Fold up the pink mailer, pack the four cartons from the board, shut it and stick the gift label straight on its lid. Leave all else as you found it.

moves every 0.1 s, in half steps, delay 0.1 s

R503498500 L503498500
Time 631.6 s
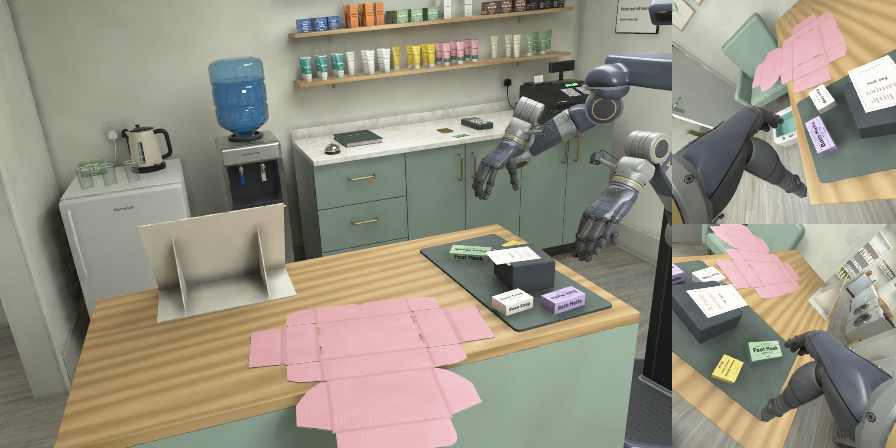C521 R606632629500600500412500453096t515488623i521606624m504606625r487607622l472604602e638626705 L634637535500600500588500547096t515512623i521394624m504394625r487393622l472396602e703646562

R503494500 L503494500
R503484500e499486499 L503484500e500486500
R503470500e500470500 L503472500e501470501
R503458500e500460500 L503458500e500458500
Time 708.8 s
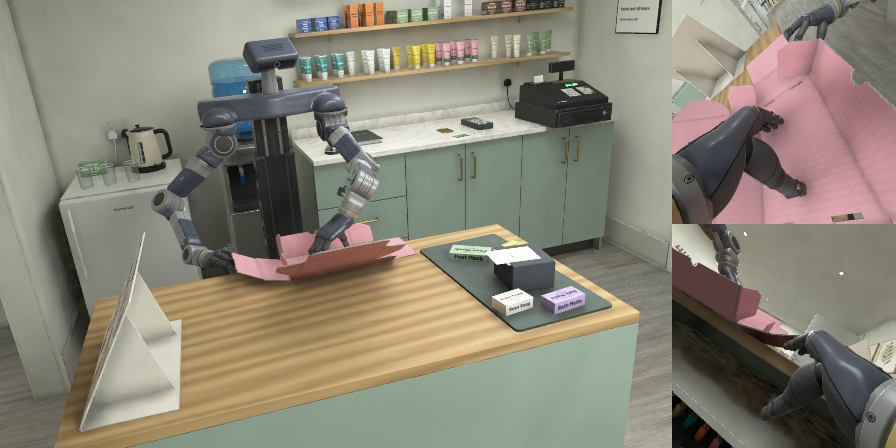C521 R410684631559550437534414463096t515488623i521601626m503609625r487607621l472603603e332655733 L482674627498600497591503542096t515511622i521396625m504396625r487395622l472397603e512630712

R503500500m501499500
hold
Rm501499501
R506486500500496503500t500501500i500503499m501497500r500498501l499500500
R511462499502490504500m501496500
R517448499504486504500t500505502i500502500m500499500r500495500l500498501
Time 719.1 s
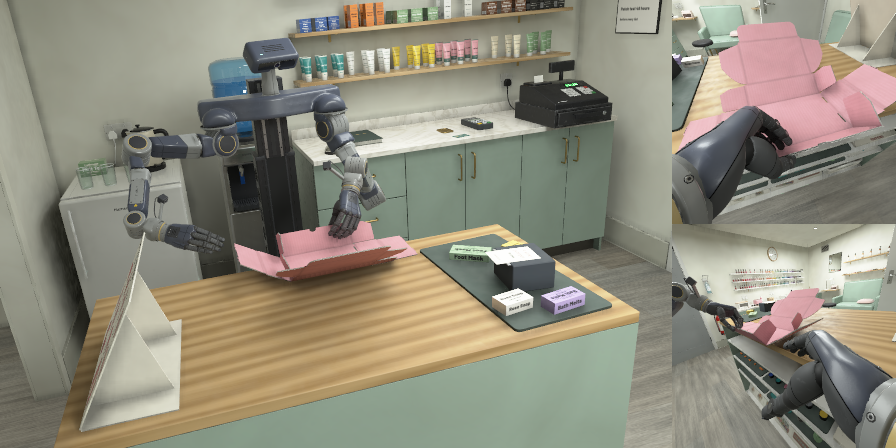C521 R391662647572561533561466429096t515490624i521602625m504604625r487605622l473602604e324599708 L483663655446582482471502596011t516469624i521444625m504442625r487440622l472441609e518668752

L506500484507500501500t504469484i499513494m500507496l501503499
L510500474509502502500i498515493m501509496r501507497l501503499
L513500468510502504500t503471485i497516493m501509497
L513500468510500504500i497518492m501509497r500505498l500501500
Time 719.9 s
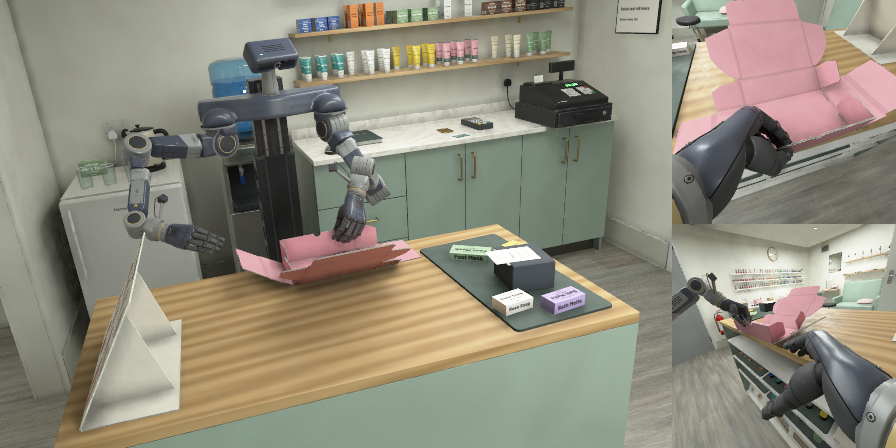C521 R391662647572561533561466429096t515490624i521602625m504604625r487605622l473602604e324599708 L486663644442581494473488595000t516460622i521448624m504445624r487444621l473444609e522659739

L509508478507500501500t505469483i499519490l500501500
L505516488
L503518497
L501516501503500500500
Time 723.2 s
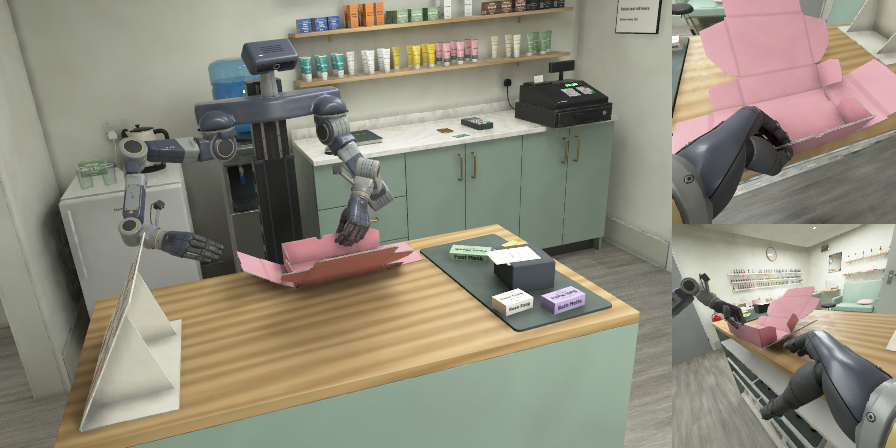C521 R393662631572561534562466429096t515490624i521602625m504604625r487605622l473602604e326599692 L488664638441580497474484595000t516460622i520448623m504447623r487445621l473446609e524662730

L496516534 B515497501
L496516537 B515497501
L496516537e497514527 B516497501
L496516537 B516496501
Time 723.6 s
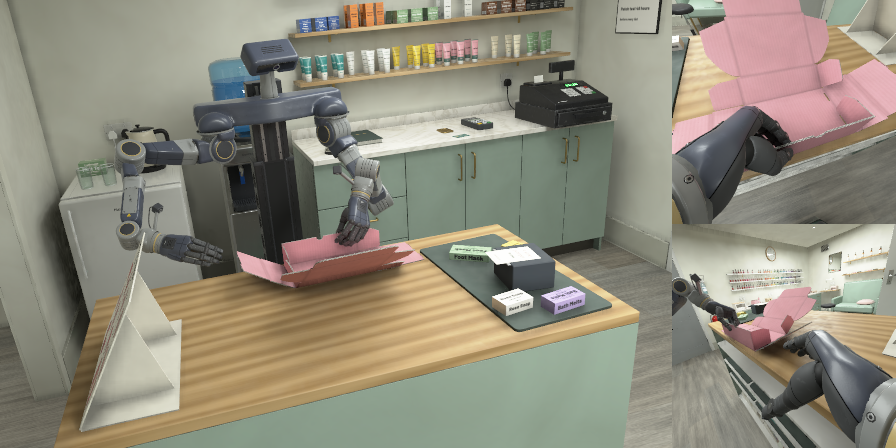C521 R394662624572561534562466430096t515490624i521602625m504604625r487605622l473602604e326599685 L488664638441580497473484595000t516460622i520448623m504447623r487445621l473446609e523665728

L496516537 B516496501
L496516537t504468482i499516492r501504498l500501500 B517497501
L495516538 B517497501
L496514537503502500500 B517496501
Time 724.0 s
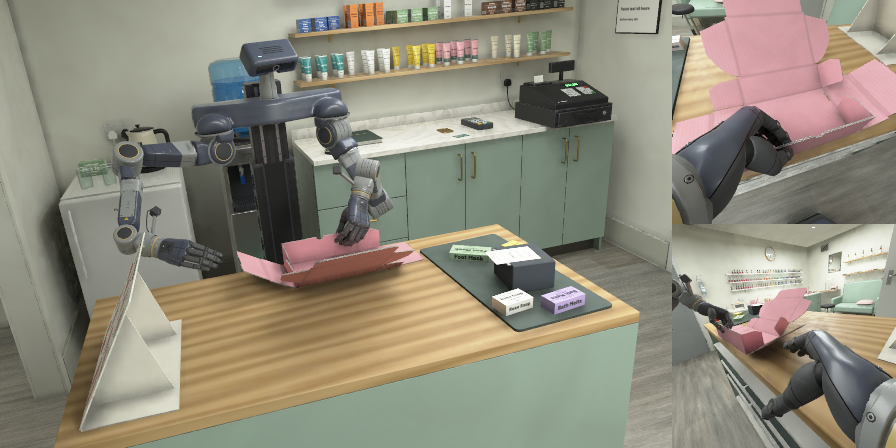C521 R395662616572561534562466430096t515490624i521602625m504604625r487605622l473602604e327599677 L488664638441581497473484595000t517460622i522449623m504447623r488446621l473446609e523668726

L495514538 B516496501
L493514537 B516497501
L493512537 B516497501
L493514537 B516496501
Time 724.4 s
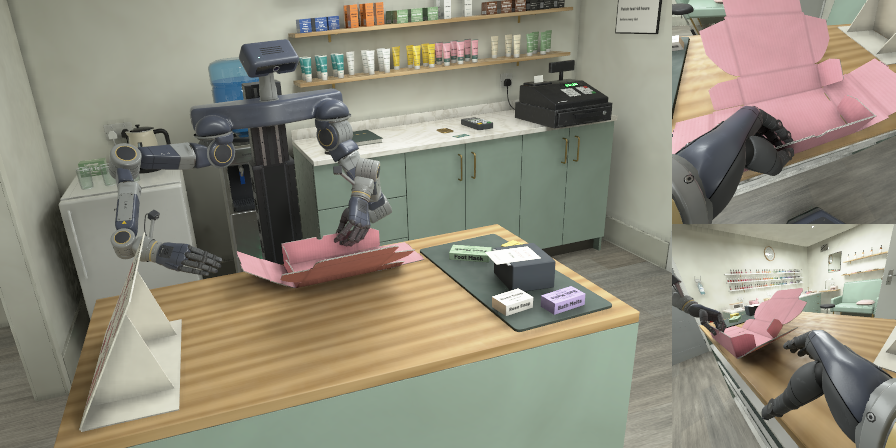C521 R396662609572561535563466430096t515490624i521602625m504604625r487605622l473602604e328599669 L488664639441580497474484595000t517460622i524449623m504447623r488446621l473447609e521671724

L493514534i495517492r500502499l501502499 B516496501
L493512534 B515497501
L493512534i496515492r500503499l500501500 B515497501
L495514533 B514497501
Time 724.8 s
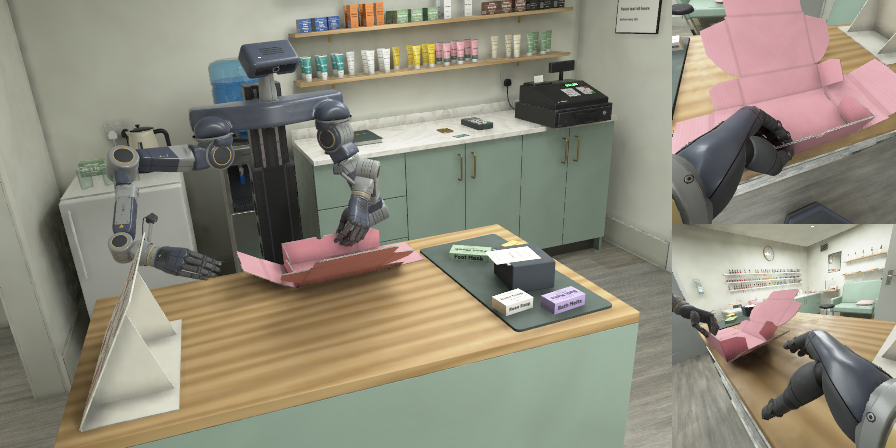C521 R397662601571561535563466430096t515490624i521602625m504604625r487605622l473602604e329599662 L488664639441580497473484595000t517460622i523448624m504447623r488446621l474447609e519673721

L493514532 B514497501
L494514530504500498500 B513497501
L496514529 B512498501
L496514529 B511498501
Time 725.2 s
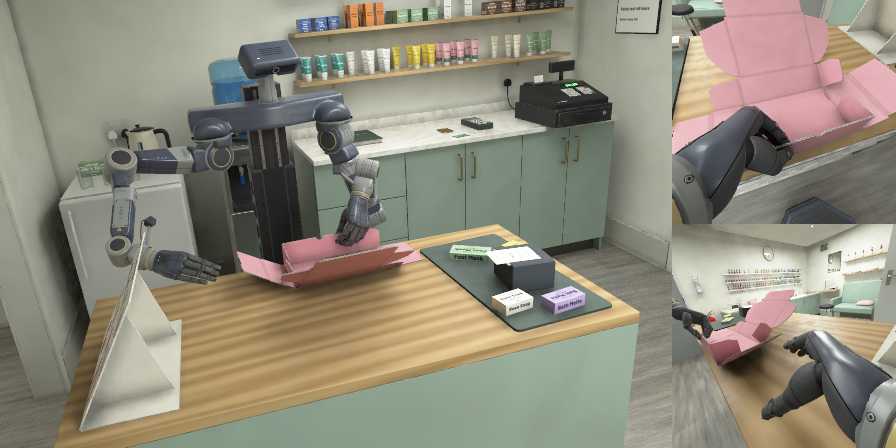C521 R398662595571561535563466430096t515490624i521602625m504604625r487605622l473602604e330599655 L488664638441581497474484595000t517460622i518448623m504446623r488446621l473446609e516675719

L496514529 B511498501
L496514526 B511498501
L498514523504500501500 B510498501
L498514520 B508498500
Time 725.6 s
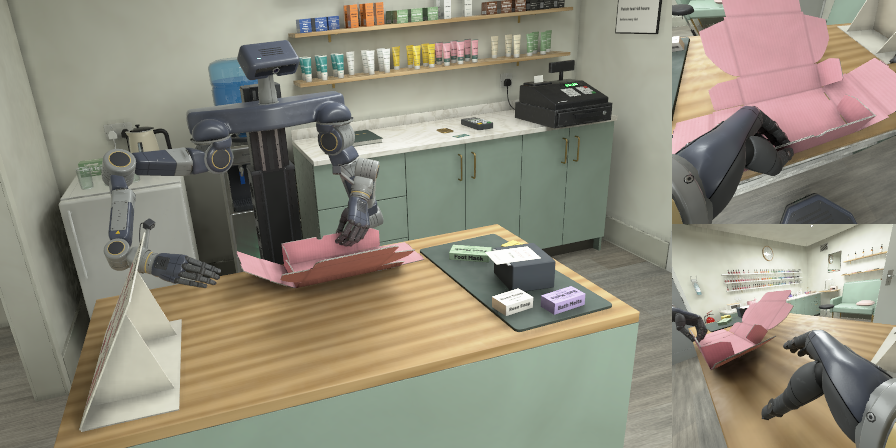C521 R399662590571561535563466431096t515490624i521602625m504604625r487605622l473602604e330599650 L488664639441581497474484595000t517460622i518448623m504446623r488445621l473446609e513677717

L498512520 B507498500
L497512519 B507498501
L497512516 B506499501
L498512514 B505499500
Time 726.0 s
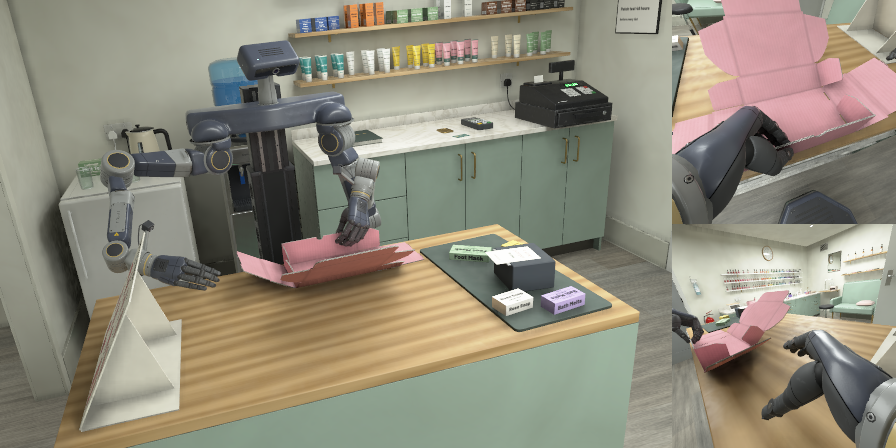C521 R399662587571561535564466431096t515490624i521602625m504604625r487605622l473602604e331599646 L488664639441581498474484595000t517460622i518448623m504446623r488446621l473446609e511678716

L499512513 B504499500
L499512510
L499512507 B501500500
hold
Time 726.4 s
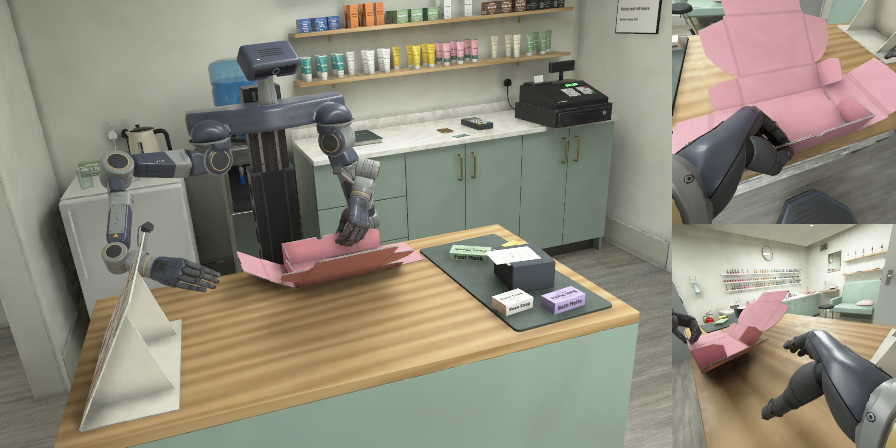C521 R400662585571561536564466431096t515490624i521602625m504604625r487605622l473602604e331599644 L488664639441581498474483595000t517460622i518448623m504446623r488446621l473446609e510678715

hold
hold
R545506489513498498500t500498500i500504499m500502500r500502500l499503498e514522478 L500508506493500499500
R588514480525498496500e534534453 L500512508489500498500
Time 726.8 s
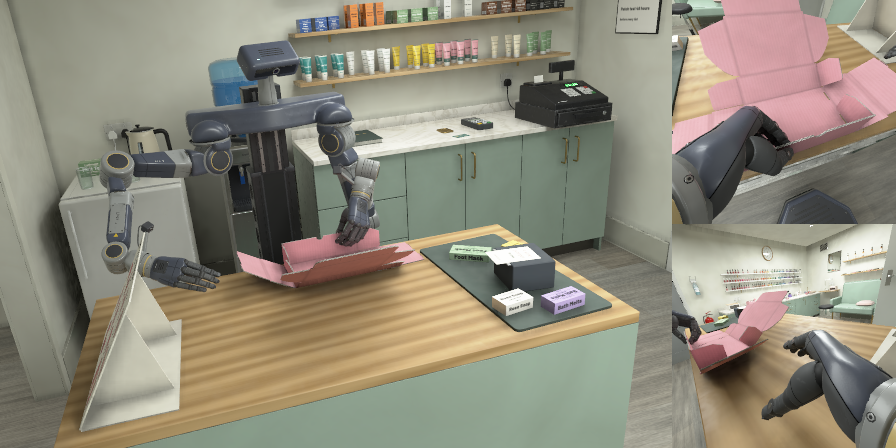C521 R400662585571560536563467430096t515490623i521602625m504604625r487605622l473602604e331599644 L488664639441581497474484595000t517460622i518448623m504446623r488446621l473446609e510678715

R605520476530496497500e551530441 L500514506494498497500i501517492m501507497
R604518475528496499500e559526438 L502514504
R601516475527498497500e564524444
R594516477522498496500
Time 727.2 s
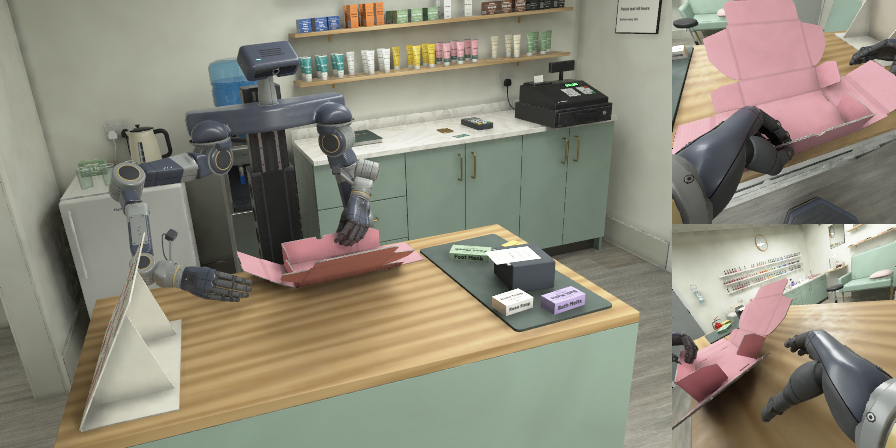C521 R423666580571549551565481427096t515488623i521606624m504606626r487607622l473602604e342606632 L488664639442581493474490596000t518459622i523448624m505446623r488446621l474447609e505680718

R581510479513500498500
R568504481
R559498486504500501500
R552494490511498502500
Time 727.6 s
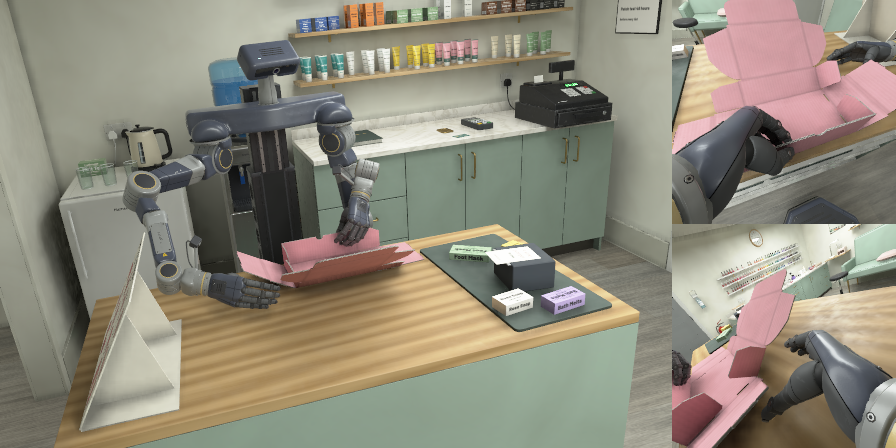C521 R440667576571543555565487426096t515488623i521606624m504606626r487607622l473601604e354610624 L488664639442581493474490596000t519460622i523448624m505446623r488446621l474447609e504679719

R542486495521494503500
R534480501530492506500
R530480506533492508500
R527482509533492508500t501502501i500498501m500498500r500498500l499502499
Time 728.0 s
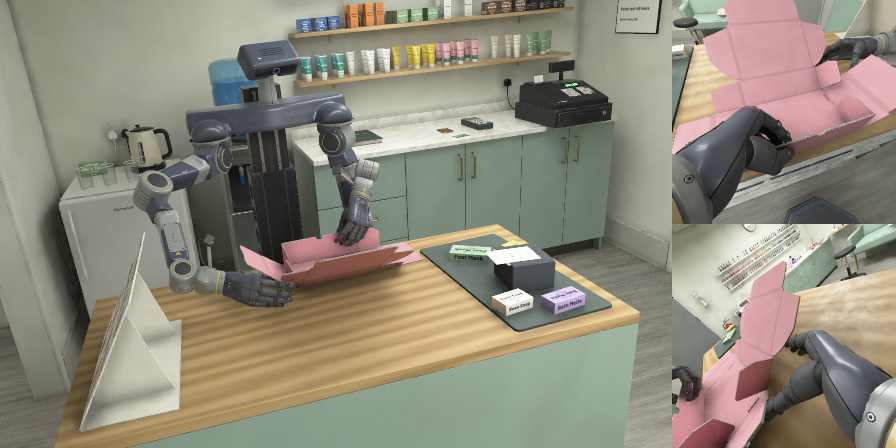C521 R449664575567534566569503428096t514488623i521606624m504606626r487607622l473601604e363610619 L488664639442581493474490596000t519460622i523448624m505446623r488446621l474447609e504679719

R525486514532492510500
R524486521529492510500t501502501
R519482539516494503500t501501500
R516480554500498497500
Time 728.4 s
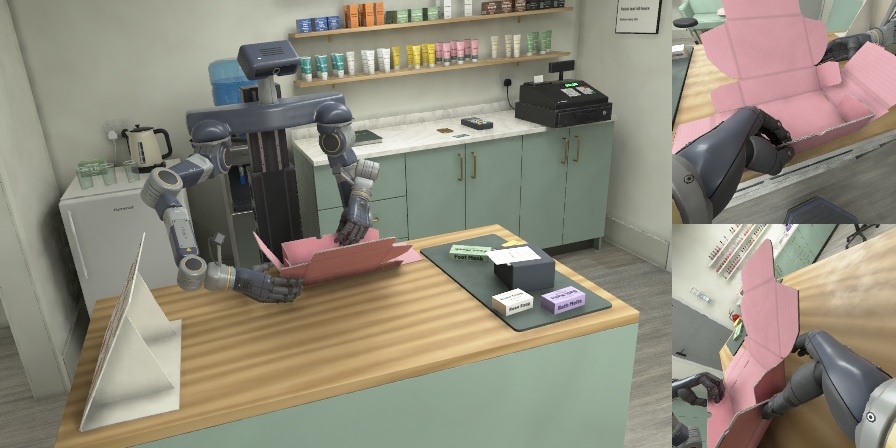C521 R453660579561523576572523435096t514490624i521604625m504604625r487605622l472603603e371607616 L488664639442581493474490596000t519460622i523448624m505446623r488446621l474447609e504679719

R509480565493506499500e454450518
R505484566495514506500t502500500e447442525
R502488561499522513500
R504490552504526514500
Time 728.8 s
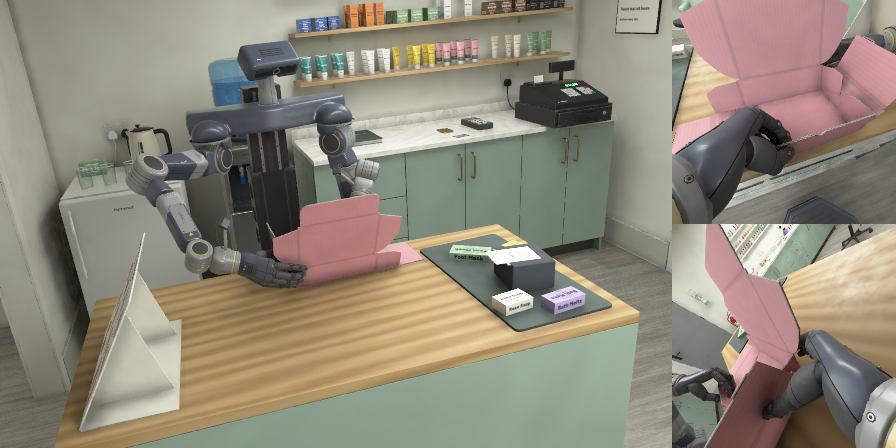C521 R455657592566526571567523430096t515490623i521604625m504604625r487605622l472603603e362597620 L488664639442581493474490596000t519460622i523448624m505446623r488446621l474447609e504680718

R506494538509530511500
R508496524513532506500
R509498517510532504500
R511500515501534501500
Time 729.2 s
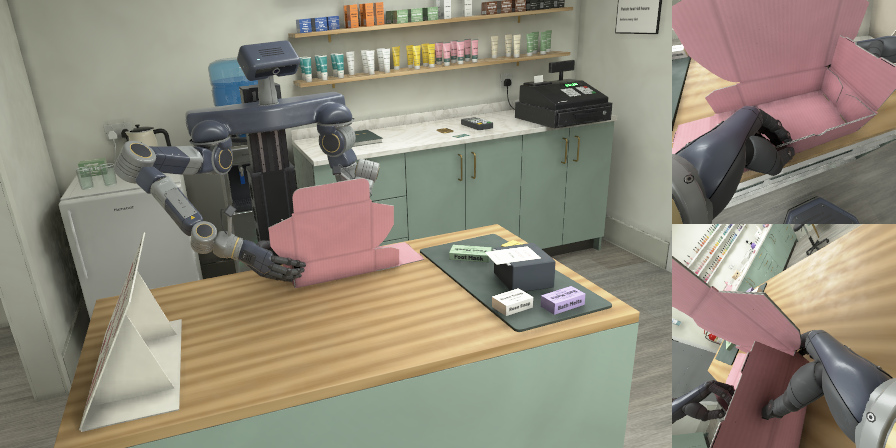C521 R456656598579527556547532418096t515490623i521604625m504605625r488605621l472603603e353589626 L488664639442581493474490596000t519460622i523448624m505446623r488446621l474447609e504680718

R512504516494534500500
R514508518489532501500i499500500
R514514518479524502500
R514518515473516506500
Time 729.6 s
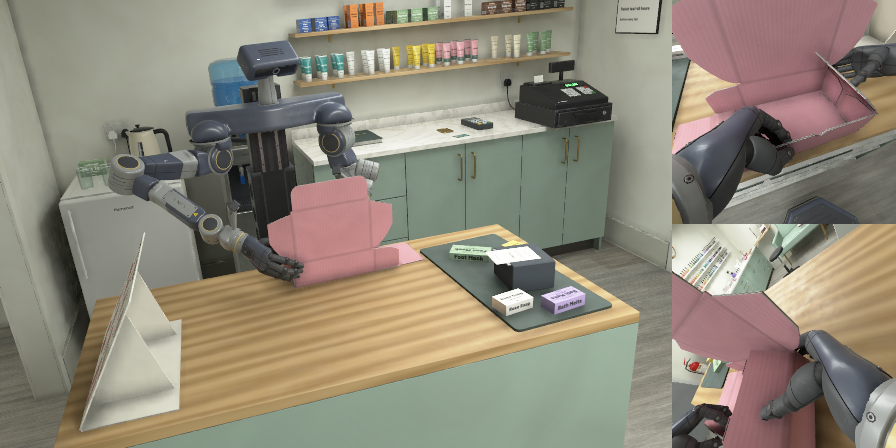C521 R458657600589530534526527407096t517488623i521605625m504604626r488605621l472603603e342599632 L488664639442581493474490596000t519460622i523448624m505446623r488446621l474447609e504680718

R512512508482508505500t498502500
Rt496502500i500498501
Rt496503500
R506504503497500500500t495505501
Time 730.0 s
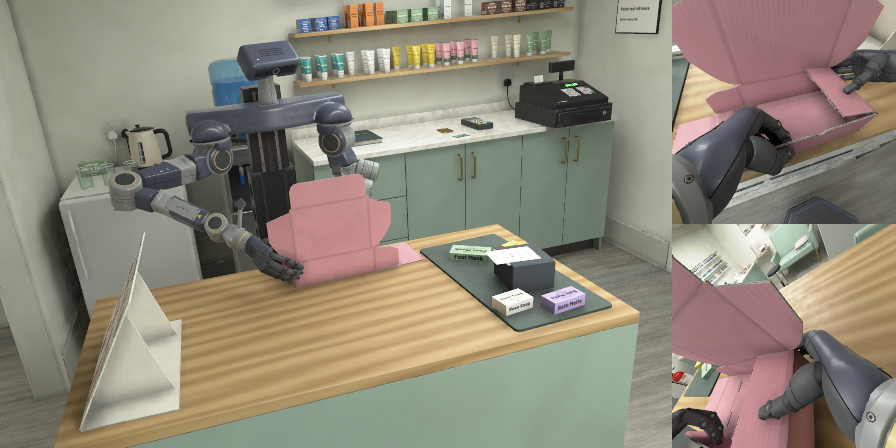C521 R459659601590535526521519404096t519488623i520605625m504604626r487605622l472603603e338612636 L488664639442581493474490596000t519460622i523448624m505446623r488446621l474447609e504680718

Rt494506501
R506502503
Rt494505501
Rt494505501
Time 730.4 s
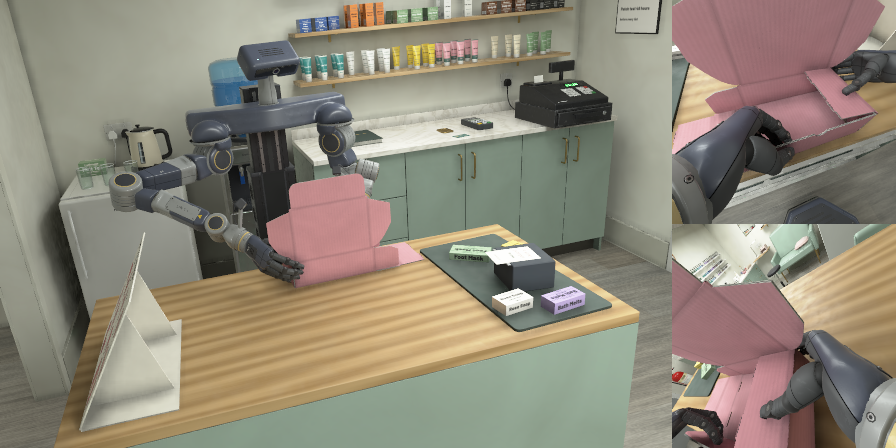C521 R459659601590535526521518404096t517490623i521604625m504604626r487605622l472603603e338613636 L488664639442581493474490596000t519460622i523448624m505446623r488446621l474447609e504680718

Ri501498501
Rt494504500
R504502501497500500500t494504500
R500502503497510506500t494504500
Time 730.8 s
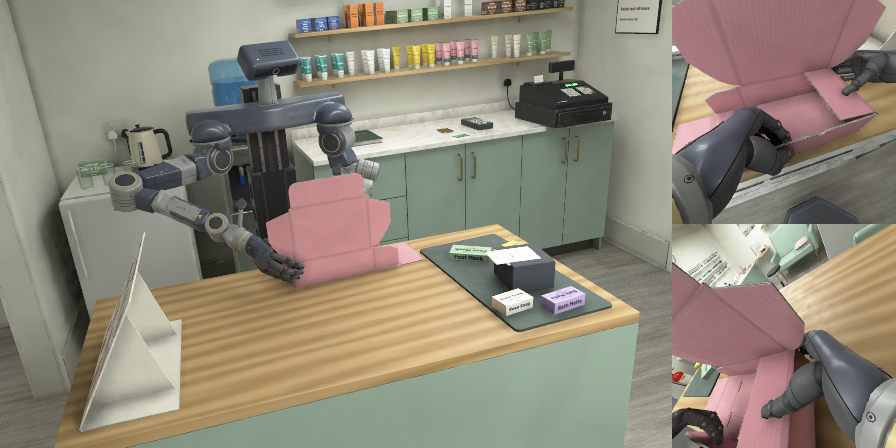C521 R459659601590535526520518404096t516490623i521603625m504604626r487605622l472603603e338613636 L488664639442581493474490596000t519460622i523448624m505446623r488446621l474447609e504680718

R493500505496522513500
R489500506495530520500i501500500
R488500505495532520500i499500500
R488500505495532520500i499499500e514536496
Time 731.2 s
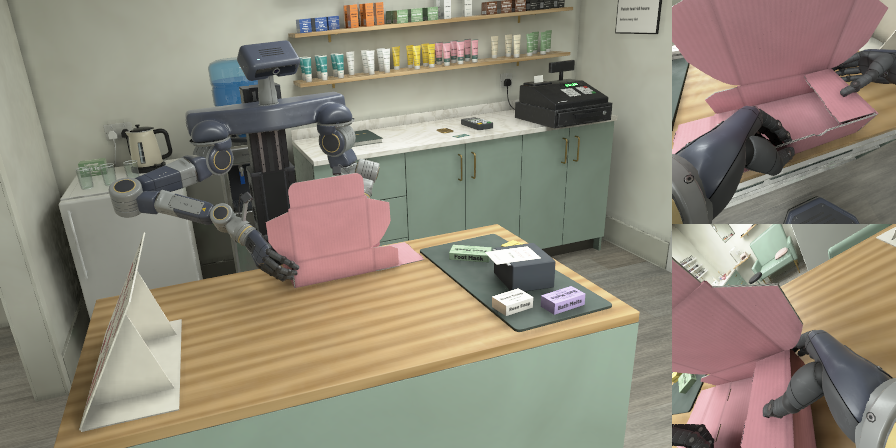C521 R457659601589545510502518402096t514492623i522604625m504604626r487605622l472603603e337618638 L488664639442581493474490596000t519460622i523448624m505446623r488446621l474447609e504680718

R490500505495532520500t496503501i499498501m500499500r500499500l500499500e523528483
R492500503498530517500t496503500i500499500e530518476
R494502503501524517500t497505501i500498500m500496499r500497500l500498501e534510471
R497504503504518514500m500497500r500497500
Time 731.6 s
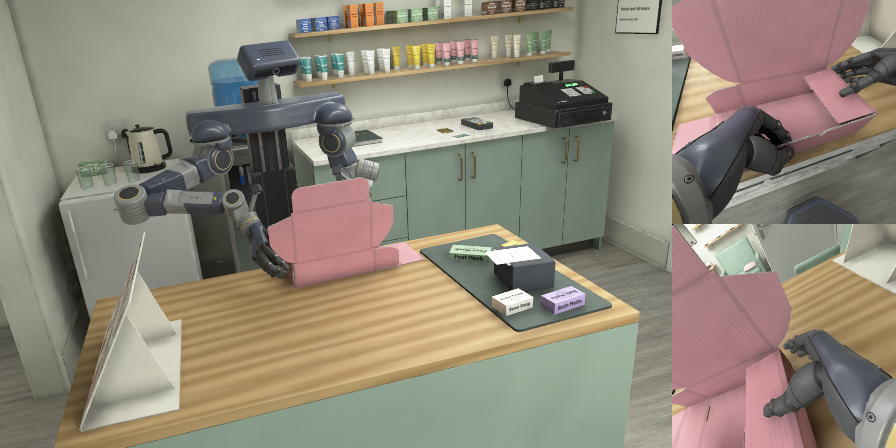C521 R454659602582557490478516404095t514493624i521602625m504604625r487604622l473599605e341623636 L488664639442581493474490596000t519460622i523448624m505446623r488446621l474447609e504680718

R500504503505514512500t499506502i500497500l499500500
R503504503506512511500t501505501i500499500m500499500r500496500
R503504503509512511500t501510501i500496501m500497500r500495500l500499501
R503504503509512511500t501521501i500491502m500494500
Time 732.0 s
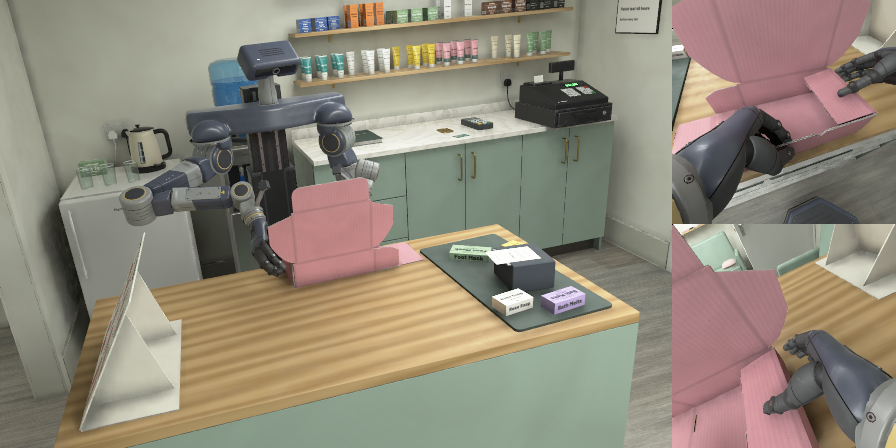C521 R454659603575565485467518407088t515496625i521599625m504600625r488600622l472597606e347623631 L488664639442581493474490596000t519460622i523448624m505446623r488446621l474447609e504680718

R504504504506510511500t501531500i500485502m500491501r500496500l500499501
R504504504506510511500t500535497i500482501m500490500r500496500l500498501e531486474
R502504504509508511500t500534493i500483499m500490499r500495500l500496502
R501506501509506511500t496487499i500503498m500496500r500493500l500495502
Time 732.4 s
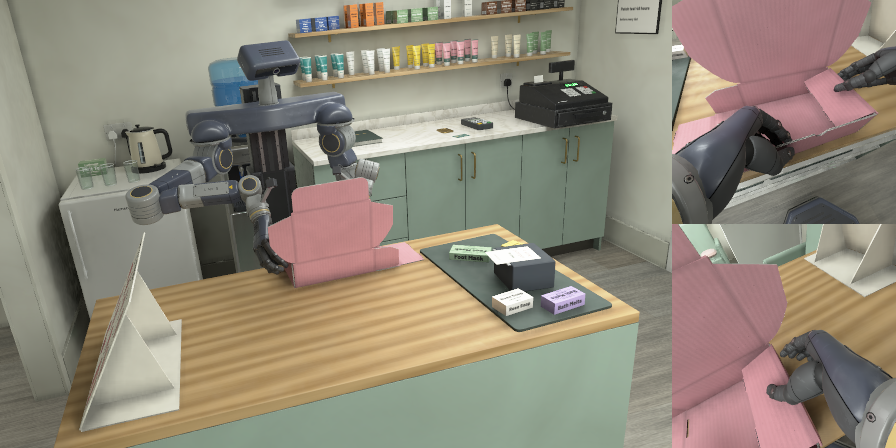C521 R454659604569571484458521411049t520522625i521581627m504590626r488594621l473595607e353621625 L488664639442581493474490596000t519460622i523448624m505446623r488446621l474447609e504680718

R500506500509506511500t494486499i500499498m500490500r500485500l500493502
R501506501509504511500t492473499i500509498m500500501r500496500l500496501
R506504505510502509500t492484498i500502500m500499500r500498500l500497500
R506502505510502509500t493487498i500504500m500503500r500503500
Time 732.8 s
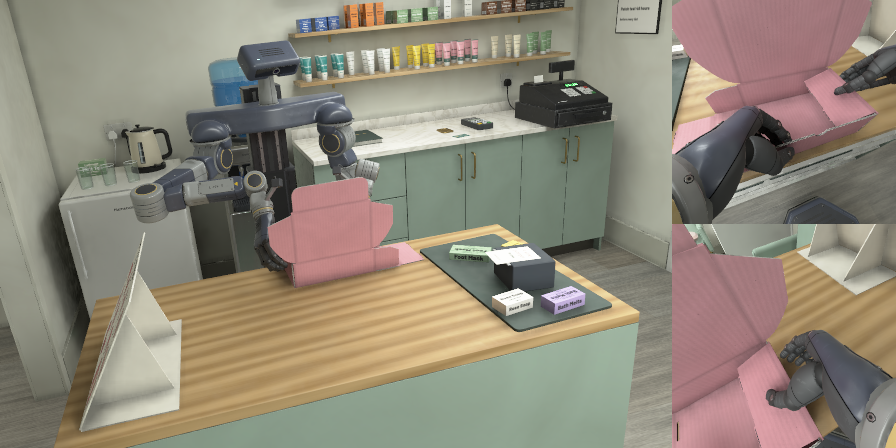C521 R454660605562577487453524415061t517507624i521583625m504583626r488584622l473588609e358619622 L488664639442581493474490596000t519460622i523448624m505446623r488446621l474447609e504680718

R503502506509504511500t496497500i500498501m500498500r500498500l500497500
R503502506509504511500t500505501i500498500
R504504504509502511500t502510502i500496500m500495500r500496500l500496500
R506504505508502512500t502505501i500500499m500499499r500497500
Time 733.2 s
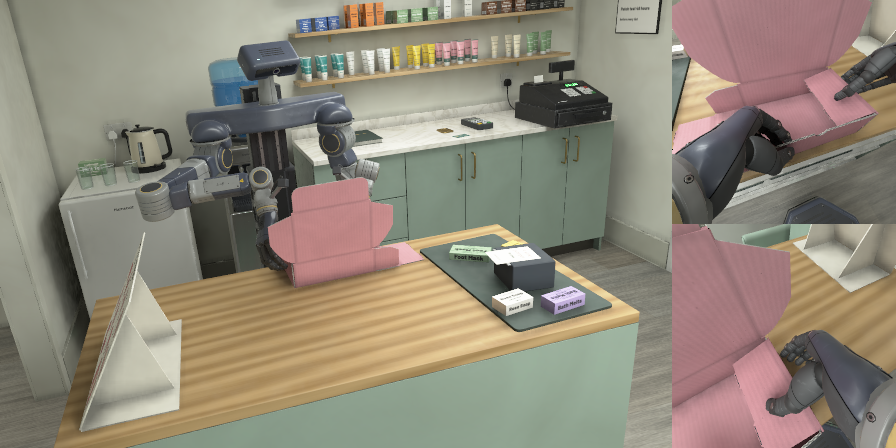C521 R454661606556582492449527418067t514501624i521583626m504583626r488583622l473585609e363617620 L488664639442581493474490596000t519460622i523448624m505446623r488446621l474447609e504680718

R504504504504504514500t501515500i500494499m500496499r500495500l500495500e535482485
R504506504501504517500t501527498i500488499m500493499
R503508506501502520500t502541492i500480497m500488498
R502506504t502537492i500481497m500490498r500496500l500496500
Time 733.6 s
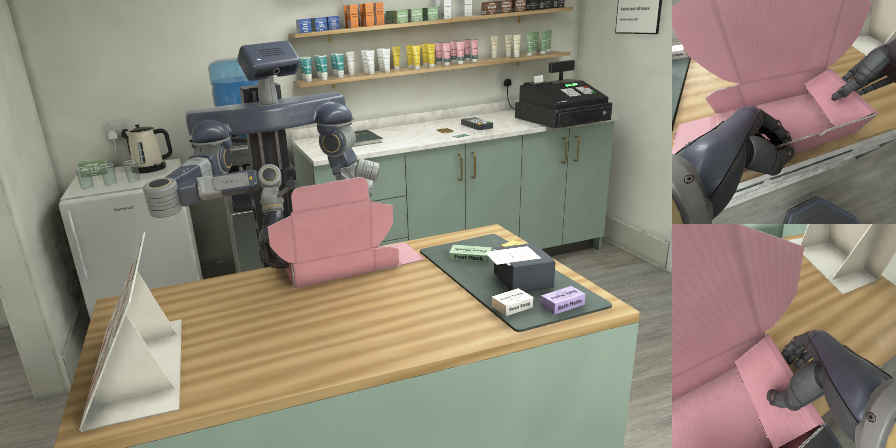C521 R455662607546588493444523420046t517516624i521577625m504577625r488578622l473580609e370614617 L488664639442581493474490596000t519460622i523448624m505446623r488446621l474447609e504680718

R503504503500500506500t500524493i500479496m500488498r500494500l500494500
Rt497508498i500481497m500491500r500487500l500487500
Rt496499501i499485498m500495501r500487500l500488500
Rt496495501i499489498m500500501r500491500
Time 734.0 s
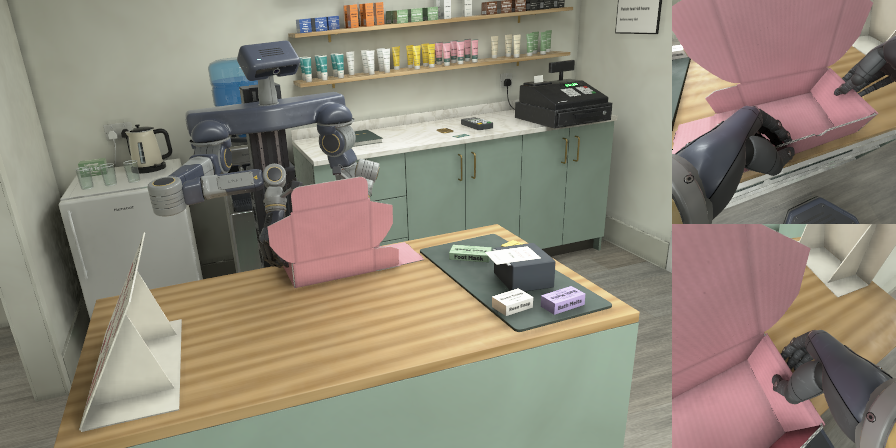C521 R454662607542591493442520421020t518533622i521572625m504564623r488569622l473570609e374613616 L488664639442581493474490596000t519460622i523448624m505446623r488446621l474447609e504680718

R505506507t497497501i500494499r500498500l500498500
R506510508500498506500t499501500i501499500r500504500l500504500
R505512510501498511500t500503499i501501500m500501499r500506500l500506500
R503514508499500513500t500502499i500502500m500502500r500507500l500506500
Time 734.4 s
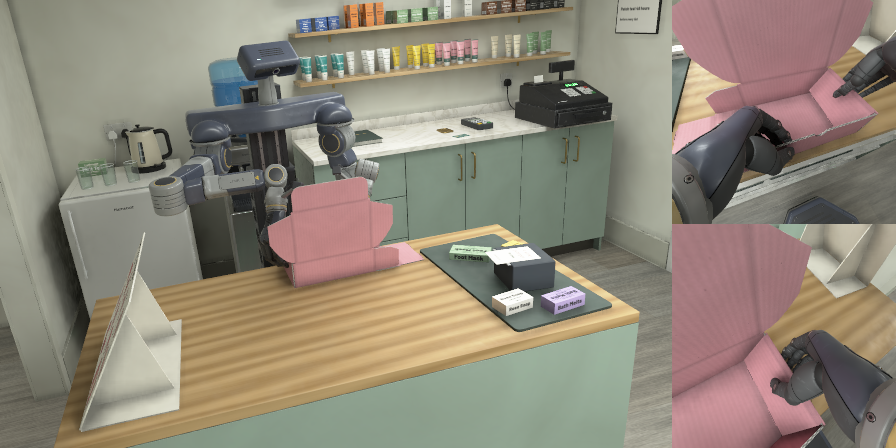C521 R454663607539592492442518421026t519528623i521574626m504564624r488566622l473568609e375613615 L488664639442581493474490596000t519460622i523448624m505446623r488446621l474447609e504680718

R502514504501502511500t499504499i500498500m500499500r500502500l500501500
R499514499508508515500
R497514494512512519500t495502500i499495499m500501501r500496500l499497500e535490494
R497510492509514519500t496514497i499490498m500499500e538474494
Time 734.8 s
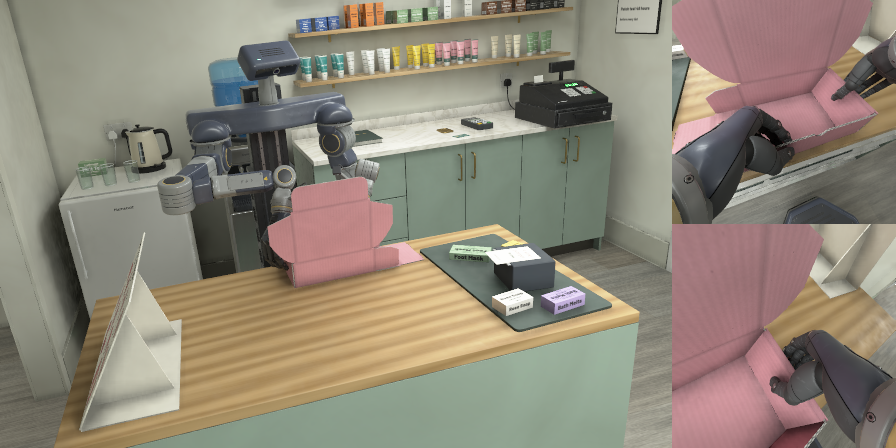C521 R454665607529596494437515424025t520529623i521573626m504564624r488569622l473570609e381612614 L488664639442581493474490596000t519460622i523448624m505446623r488446621l474447609e504680718

R498508490501514517500t499525491i499485496m500496499e542468495
R499506489485512511500t501527490i500487497m500495498e540476498
R499506486469508507500t501526490i500487497m500494498r500497500l500497500
R500508482462506506500t501522492i500489497m500497499
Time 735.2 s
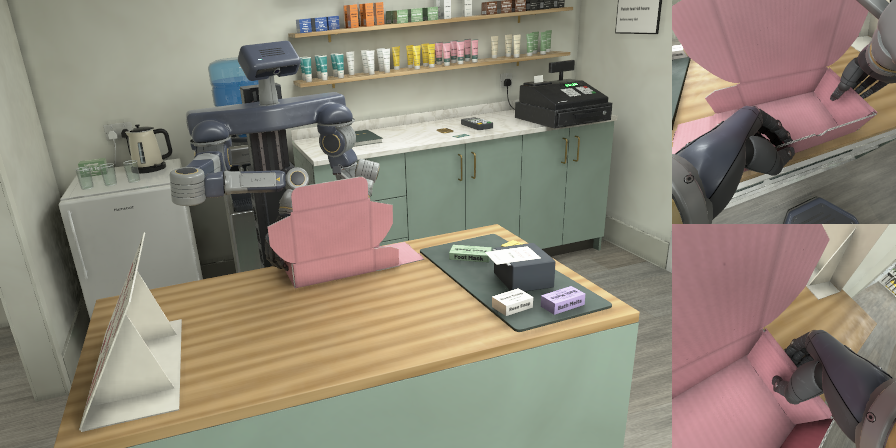C521 R454666606518598488429504430016t518533622i520567624m504561623r488566622l472569609e390606613 L488664639442581493474490596000t519460622i523448624m505446623r488445621l474447609e504680718

R500508482461504505500t500518494i500491497m500498500
R500510479461504505500t499515496i500494498m500501501
R500510479461506505500t498512497i501496499m500502501e544506505
R500510479461506505500t497511497i501499500e546508506
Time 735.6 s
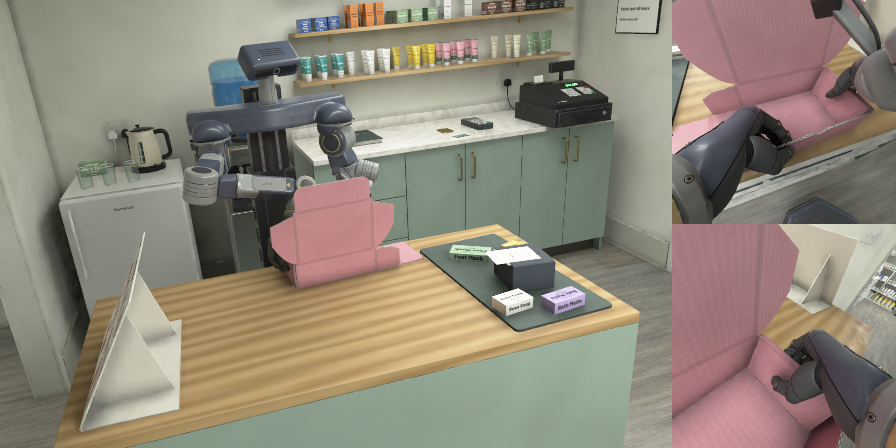C521 R455667603515591461427483433017t518531623i520566624m504561623r488564622l472566609e398607614 L488664639442581493474490596000t519459622i523447624m505446624r488445621l474447609e504680718

R499510480465504503500t498516495i501497500m500501500e541510508
R496508486479504502500t500527490i500491498m500497499e523508504
Rt501534485i500486496m500494498e509504502
Rt501536483i500484495m500494498
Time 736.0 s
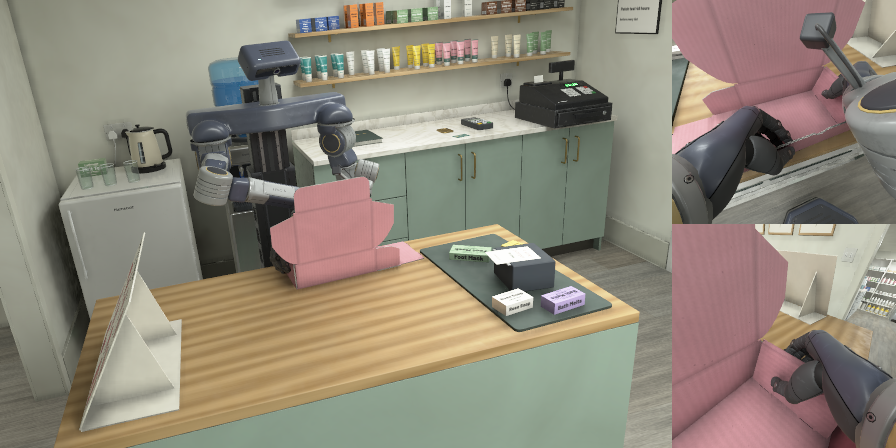C521 R456667601513582444426470440018t518530623i520567625m504561623r488564622l472566609e407608615 L488664639442581493474490596000t520459622i523447624m505446624r488445621l474447609e504680718

R492502488t502538482i500482494m501493498r500498500l500498500
hold
R492500490i500482494
R494498492t502532483i499481493m500492497r500497500l500497500
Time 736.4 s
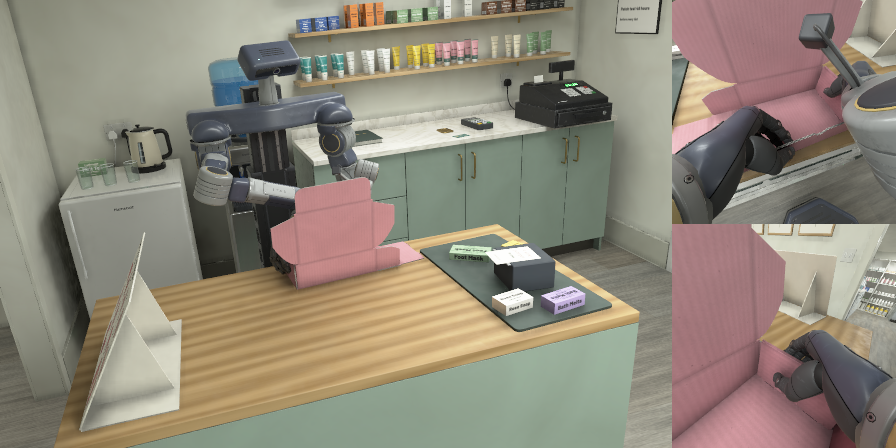C521 R456667600512582444426470440003t519542620i521563624m505557623r488562622l472564609e407608615 L488664639442581493474490596000t520459622i523447624m505446624r488445621l474447609e504680718

R496498496499500501500t500526486i499482493m500493497r500497500l500497500
hold
Ri500483494
R496498496
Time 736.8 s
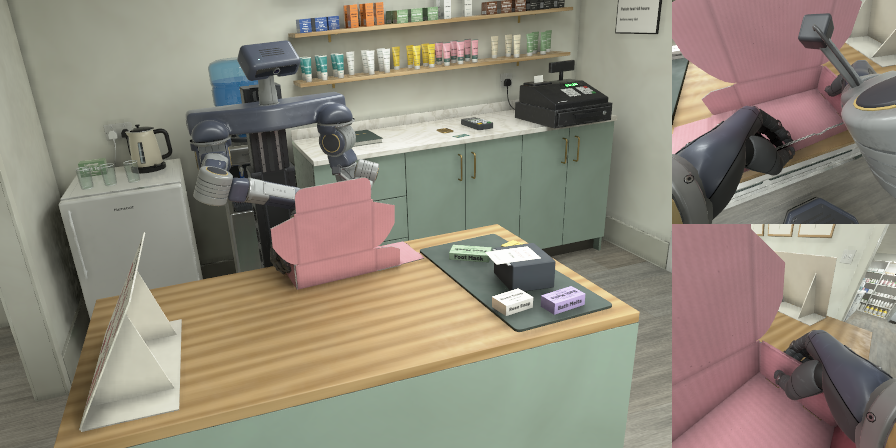C521 R456667600512582444426469440003t518541621i520562624m504555623r488559622l472561609e407608615 L488664639442581493474490596000t520459622i523447624m505446624r488445621l474447609e504680718

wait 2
R496512496
R496524496t500525488i500485495m500495498
R496534496t499523489e504510501
R495542493t500522489i500486495m500496499e506516503
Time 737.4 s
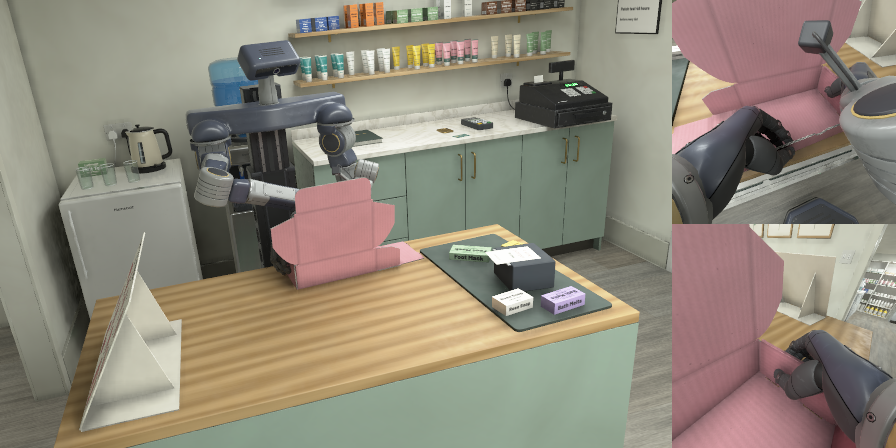C521 R456668600512581442426469441001t521543620i520563624m504556623r488559622l472561609e407609615 L488664639442581493474490596000t520459622i523447624m505446624r488445621l474447609e504680718

Rt498520490
R495532490t497519491i500486495m500496498
R495530490
Rt496517492i500486495m500496498
